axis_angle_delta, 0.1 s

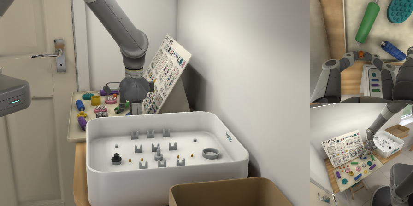R 381 398 31, -4 4 -100, -73 68 5, 13, tips 0 -20 176, 30 122 159, 0 16 178, -30 123 159. Base. Camera 1130 -534 539, -55 77 -34, 81 58 0

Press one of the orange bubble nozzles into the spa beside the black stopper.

gripper: 0.0; thumb: 0.0 1.0 -0.4; index: 0.0 -0.8 0.6; middle: 0.0 -1.4 -0.6; ring: 0.0 -0.7 0.6
base: 0.0 0.0 0.0
